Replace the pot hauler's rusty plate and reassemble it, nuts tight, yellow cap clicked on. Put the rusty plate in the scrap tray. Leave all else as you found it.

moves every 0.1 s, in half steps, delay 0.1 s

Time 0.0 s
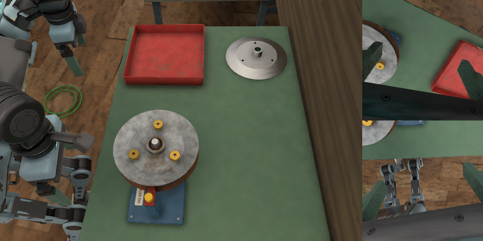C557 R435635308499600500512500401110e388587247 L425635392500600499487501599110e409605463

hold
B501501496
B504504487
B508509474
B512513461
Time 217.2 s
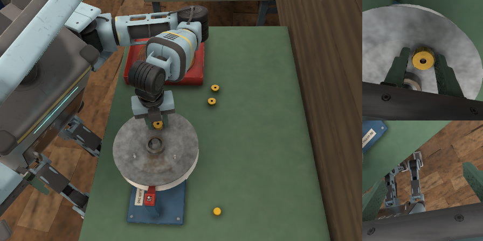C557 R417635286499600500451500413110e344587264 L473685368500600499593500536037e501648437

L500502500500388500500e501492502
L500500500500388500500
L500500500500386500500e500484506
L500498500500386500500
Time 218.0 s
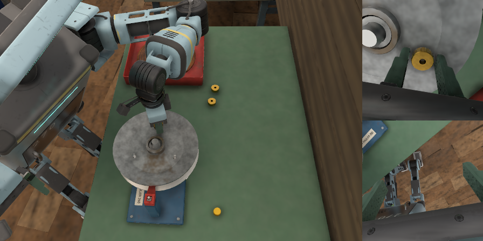C557 R418635286499600500450500413110e344587264 L473685368499600500453500588037e501644438

L500500500500388500500
L500500500500388500500e499488504
L500500500500388500500
L500500500500388500500e499486502
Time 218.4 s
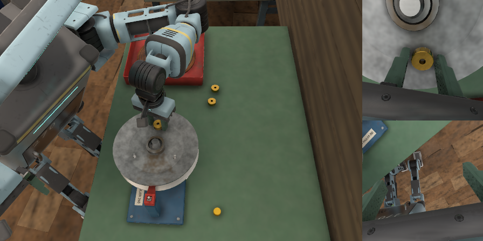C557 R418635286499600500451500413110e344587264 L473685368500600499403500524037e501641439

L500500500501388502500
L500500500501386502500
L500500500500386500500e501486502
L500500500500388500500
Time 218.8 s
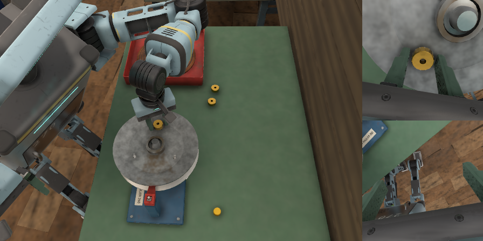C557 R418635286499600500451500413110e344587264 L473685368499600499418499443037e500639439

L500500500500388500500e496480501
L500500500500388500500
L500500500500386500500
L501500502501386502500
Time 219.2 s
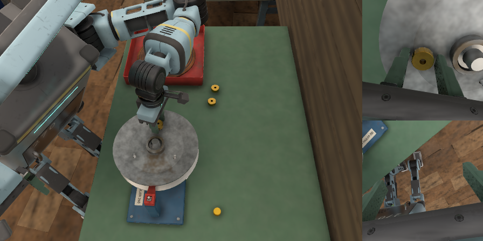C557 R417635286499600500450500413110e344587264 L473685368500600499488499401037e500635440

L501500502501388502500e496484499
L500500500500396500463
L499500498500434500500
hold
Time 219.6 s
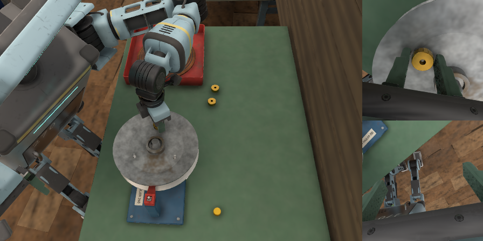C557 R417635286499600500450500413110e344587264 L473685368500600499561499421028e499633440

L500500500500496500500
L501500502500508500500
L500500500500548500500
L500500500500590500500
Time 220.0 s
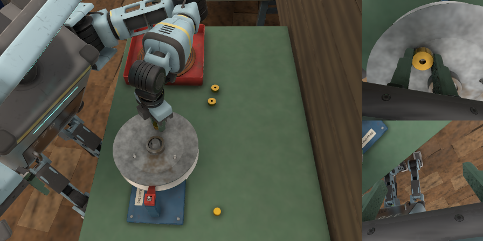C557 R417636286499600500450500413110e344587264 L473685368500600499560499420027e499634440

L500500500500608500500e501508496
L500500500500612500500
L500500500500612500500
L500500500499612498500
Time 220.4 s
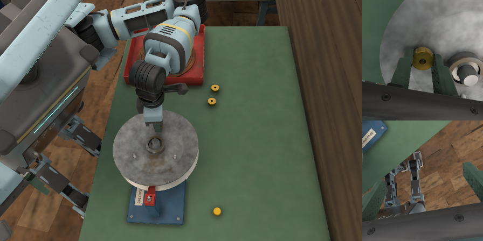C557 R418635286499600500451500413110e344587264 L473685368500600499484499401027e500637440

L500500500499614498500e502510499
L500500500499614498500
L500500500499614498500
L500500500500612500500e502508499
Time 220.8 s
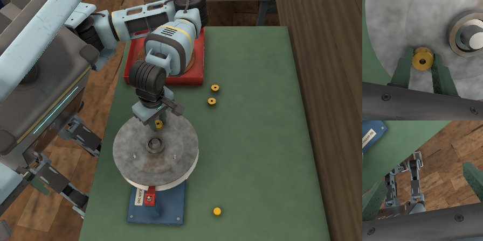C557 R418635286499600500450500413110e344587264 L473685368500600499415499447027e500639439

L500500500498612501500
L500500500498614501500
L500500500498614501500
L500500500498612501500e501508502
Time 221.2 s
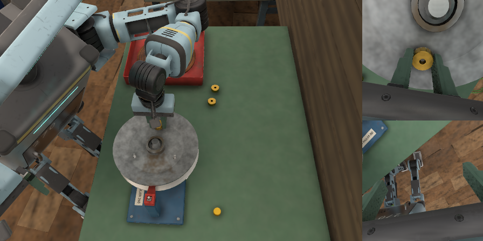C557 R417635286499600500450500413110e344587264 L473685368500600500404500528027e501642438

L500500500498612501500
L500500500498612501500
L500500500498614501500
L500500500498614501500
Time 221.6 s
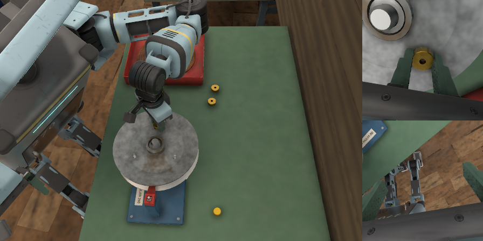C557 R417636286499600500451500413110e344587264 L473685368500600500457500590027e501645438

L500500500498612501500e501506502
L500500500498612501500
L500500500498614501500
L500500500498614501500
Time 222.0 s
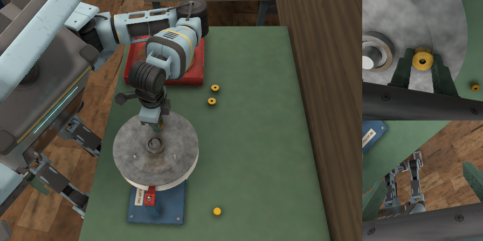C557 R417636286499600500450500413110e344587264 L473686368500600500539500592027e501647437

L500500500498612501500e500510500
L500500500498612501500
L500500500498614501500
L500500500498606501500e500508500
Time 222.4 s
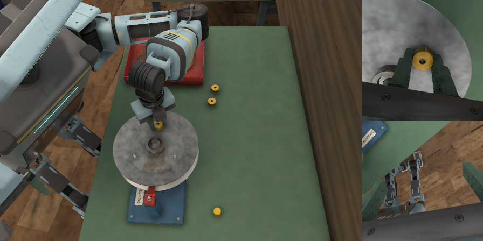C557 R417635286499600500450500413110e344587264 L473686368500600500595500532027e501649437

L500500500498566501500
L500500500498524501500
hold
hold
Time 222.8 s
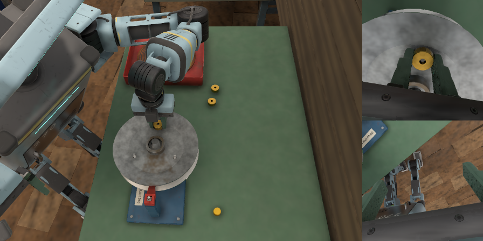C557 R417635286499600500451500413110e344588264 L473686368500600500600500492027e501650437

L500500500498500501510
hold
hold
hold
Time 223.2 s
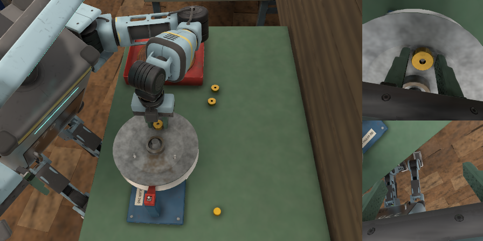C557 R418635286499600500451500413110e344588264 L473686368500600499600500492037e501650437

L500500500500492500500
L500500500501452502500
L500500500501410502500
L500500500500390500500e499486502
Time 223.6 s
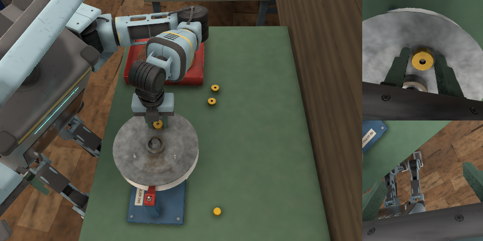C557 R418635286499600500451500413110e344588264 L473686368500600499599501516037e501649437

L500500500500386500500
L500500500500384500500
L500500500501386502500e499486504
L500500500501386502500
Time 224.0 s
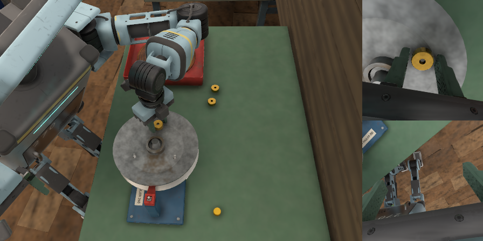C557 R417635286499600500450500413110e344587264 L473686368500600499553501585037e501646438

L500500500500386500500
L500500500500386500500
L500498500500386500500e499484502
L500500500501386502500
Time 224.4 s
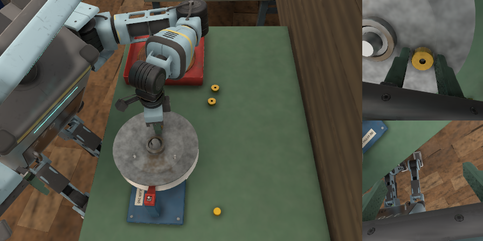C557 R418636286499600500450500413110e344587264 L473686368500600499471501596037e501644438

L500500500501386502500
L500500500500386500500
L500500500500384500500e498486501
L500500500500384500500
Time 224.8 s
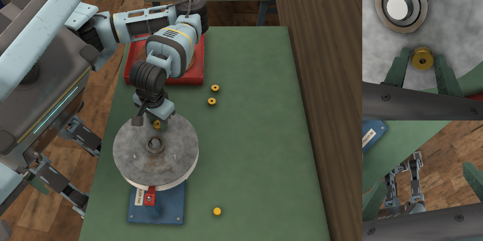C557 R418635286499600500450500413110e344588264 L473686368500600499409500540037e501642439

L500500500500386500500
L500498500500386500500e499482502
L500500500501386502500
L500500500500386500500
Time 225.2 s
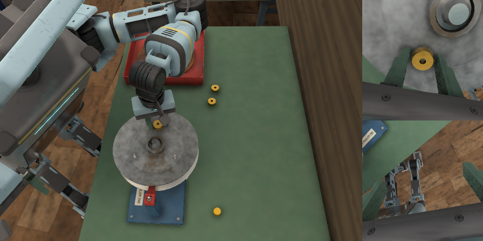C557 R418635286499600500451500413110e344588264 L473685368500600499410499457037e500639439

L500502500500386500500
L500500500500386500500e498486499
L500500500501394502463
L500500500500434500500
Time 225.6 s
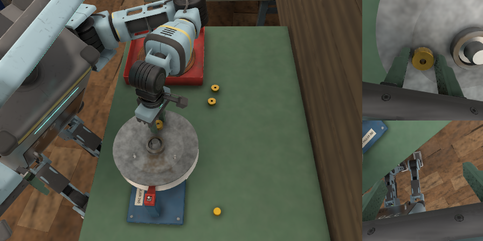C557 R418635286499600500451500413110e344587264 L473685368500600499473499404037e500636440

L500502500500476500500
hold
L500500500500508500500
L500500500500548500500e499500498
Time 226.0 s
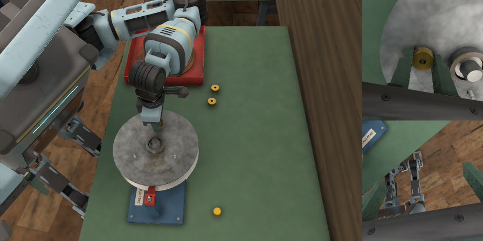C557 R417635286499600500450500413110e344587264 L473686368500600499492499400027e500637440

L500500500500590500500
L500500500500608500500
L500500500500612500500
L500500500500614500500e502508499
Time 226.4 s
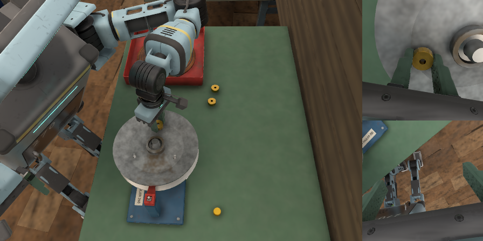C557 R418635286499600500450500413110e344587264 L473686368500600499433499426027e500639439

L500500500499614498500
L500500500499614498500
L500500500499614498500
L500500500498612499500e501508502
